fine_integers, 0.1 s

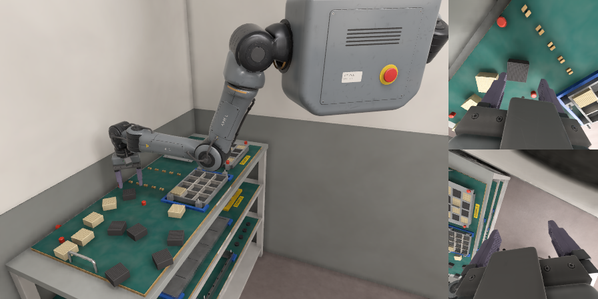R 560 -173 399, 0 0 -100, 0 -100 0, 94. L 313 650 76, 0 0 -100, 4 -100 0, 63. Base. Camera -725 455 656, 90 -15 -41, -18 -98 -3
55981,-17263,39920,-31402,-8,-6,9400,31294,65015,7598,31382,693,-6,6330,0,0,0

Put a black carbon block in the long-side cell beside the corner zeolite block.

55985,-17295,39907,-31412,-5,4,9400,31558,66398,6569,31394,1421,-68,6330,-1,-2,5
